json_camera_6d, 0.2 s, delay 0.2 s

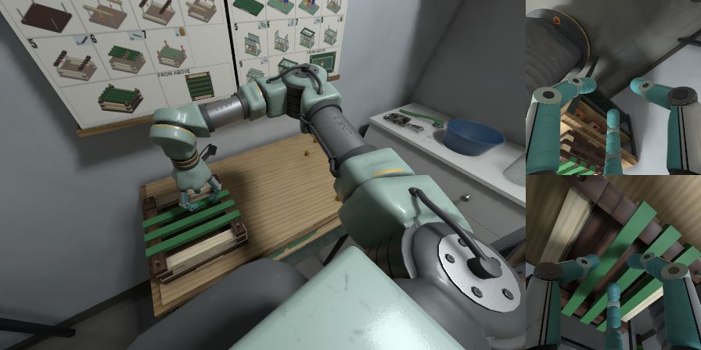R -181 65 554, -3 64 77, 56 65 -52, 41, tips 0 -28 146, 25 14 147, -25 15 146. L -487 346 242, 0 69 72, -95 22 -21, 49, tips 0 33 147, 28 -17 146, -28 -16 147. Base. Head -34 46. Camera 713, 0 -70 -72
{"right": {"position": [-0.181, 0.065, 0.554], "rotation": [0.829, -0.412, 0.379, 0.559, 0.646, -0.520], "gripper": 0.041, "thumb": [0.000, -0.028, 0.146], "index": [0.025, 0.014, 0.147], "middle": [-0.025, 0.015, 0.146]}, "left": {"position": [-0.487, 0.346, 0.242], "rotation": [0.298, 0.686, -0.663, -0.954, 0.215, -0.207], "gripper": 0.049, "thumb": [0.000, 0.033, 0.147], "index": [0.028, -0.017, 0.146], "middle": [-0.028, -0.016, 0.147]}, "base": [0.000, 0.000, 0.000], "head": [-0.601, 0.798]}

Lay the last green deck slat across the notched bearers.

{"right": {"position": [-0.079, 0.034, 0.593], "rotation": [0.656, -0.550, 0.517, 0.754, 0.513, -0.412], "gripper": 0.041, "thumb": [0.000, -0.029, 0.146], "index": [0.025, 0.014, 0.147], "middle": [-0.024, 0.014, 0.146]}, "left": {"position": [-0.486, 0.346, 0.242], "rotation": [0.298, 0.686, -0.664, -0.954, 0.214, -0.208], "gripper": 0.049, "thumb": [0.000, 0.033, 0.147], "index": [0.028, -0.017, 0.147], "middle": [-0.028, -0.017, 0.147]}, "base": [0.000, 0.000, 0.000], "head": [-0.600, 0.797]}
